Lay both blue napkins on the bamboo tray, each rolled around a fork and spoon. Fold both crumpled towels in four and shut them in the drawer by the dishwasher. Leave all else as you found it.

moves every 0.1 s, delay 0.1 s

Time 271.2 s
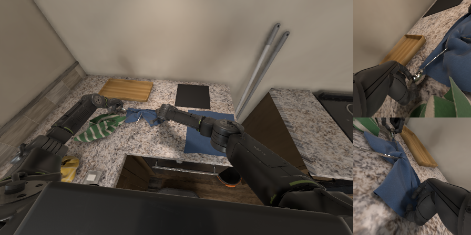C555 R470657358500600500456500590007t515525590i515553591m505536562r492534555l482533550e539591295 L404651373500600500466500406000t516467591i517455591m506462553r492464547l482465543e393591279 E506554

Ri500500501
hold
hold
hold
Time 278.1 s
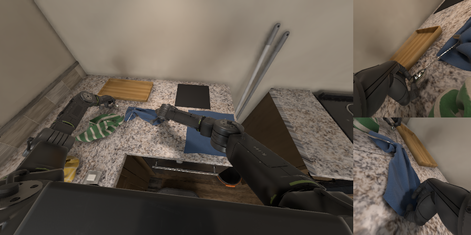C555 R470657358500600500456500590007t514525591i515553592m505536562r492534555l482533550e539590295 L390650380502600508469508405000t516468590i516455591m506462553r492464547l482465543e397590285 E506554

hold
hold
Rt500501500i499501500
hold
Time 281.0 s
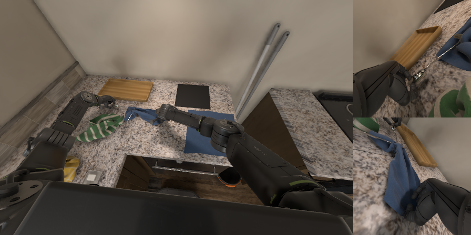C555 R470657358500600500456500590007t514525590i515553592m505536562r492534555l482533550e539591295 L390650380502600508469508405000t515467590i516455591m506462553r492464547l482465543e397590285 E506554

hold
hold
hold
hold
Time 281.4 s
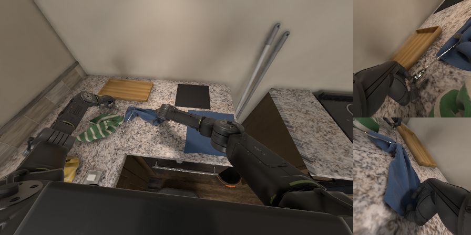C555 R470657358500600500456500590007t514525590i515553592m505536562r492534555l482533550e540591295 L390650380502600508469508405000t515468591i516455591m506462553r492464547l482465543e397590285 E506554

hold
hold
Rt500500499
hold
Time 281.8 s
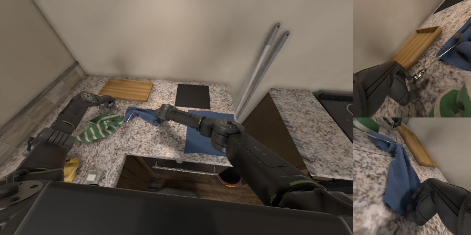C555 R470657358500600500456500590007t514525590i515553592m505536562r492534555l482533550e540591295 L390650380502600508469508405000t515468591i516455591m506462553r492464547l482465543e397590285 E506554

hold
Rt500500501 Lt501494497
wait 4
Ri499501502
R502502499
hold
hold
R503502498
R505502497
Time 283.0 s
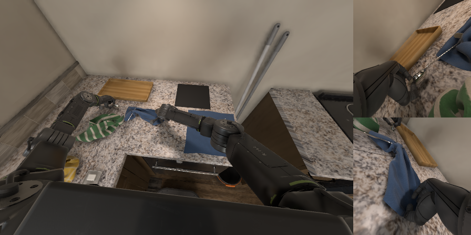C555 R470657358500600500456500590007t515525590i515553592m505536562r492534555l482533550e539591295 L390650380502600508469508405000t515468591i516455591m506462553r492464547l482465543e397590286 E506554

R507502496
R509503496
R510503495
R511502495i500500501
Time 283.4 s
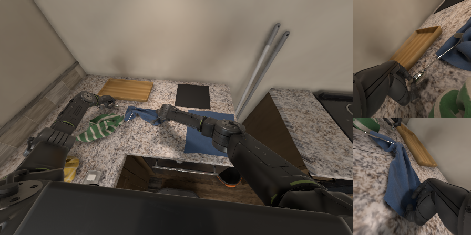C555 R471657358499600500456500590007t515526591i515554592m505536562r492534555l482533550e541591295 L390650380502600508469508405000t515468591i516455591m506462553r492464547l482465543e397590285 E506554

R511502495
R511503496
R510503496
R510503495
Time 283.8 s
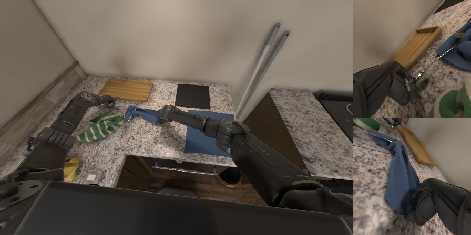C555 R473657357499600500456500590007t515526591i515554592m505536562r492534555l482533550e545592295 L390650380502600508469508405000t515468591i516455591m506462553r492464547l482465543e397590285 E506554

R510503495
R511503495i499499501
R511503496
R511503496i499498501
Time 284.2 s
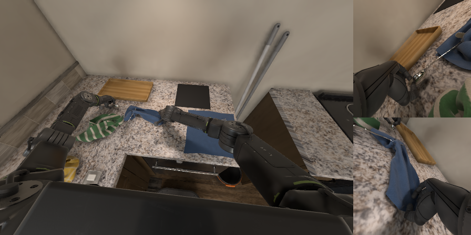C555 R475657356499600500456499590007t515526590i515555592m505536562r492534555l482533550e548592295 L390650380502600508469508405000t515468591i516455591m506462553r492464547l482465543e397590286 E506554

R511503496
R511503495
R511503495
R512503495
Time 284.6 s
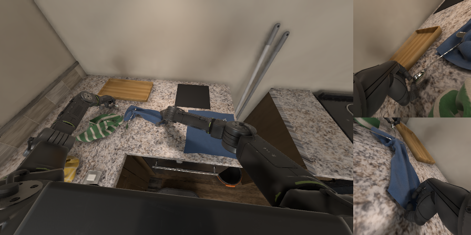C555 R478657355499600500456499590007t515526591i515554592m505536562r492534555l482533550e551593294 L390650380502600508469508405000t515468591i516455591m506462553r492464547l482465543e397590286 E506554

R510503495i500498500
hold
Lt501495497i501504498
hold
